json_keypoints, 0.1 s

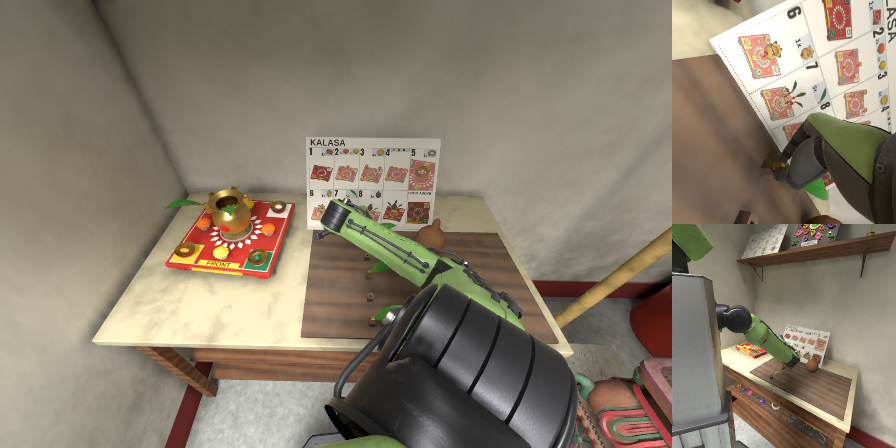R 390 -552 805, -40 -33 -85, 62 -78 0, 0, tips 15 37 124, 17 57 125, 7 43 70, -10 41 61. Base. Head -50 45. Camera 102 -63 1410, 46 -54 -71, -77 -64 0
{"arm": {"points": [438.4, -513.1, 907.9, 383.7, -544.6, 805.4, 396.2, -560.2, 805.5], "thumb": [15.3, 37.0, 124.1], "index": [16.7, 56.5, 125.4], "middle": [6.6, 43.4, 69.8], "ring": [-10.0, 40.5, 61.2]}, "base": [0.0, 0.0, 0.000], "head": [-0.872, 0.784]}

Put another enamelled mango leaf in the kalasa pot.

{"arm": {"points": [439.3, -511.5, 917.7, 384.2, -543.8, 815.6, 396.7, -559.5, 815.8], "thumb": [16.0, 45.3, 121.3], "index": [17.9, 47.7, 122.5], "middle": [6.6, 43.4, 67.4], "ring": [-10.0, 40.5, 59.6]}}
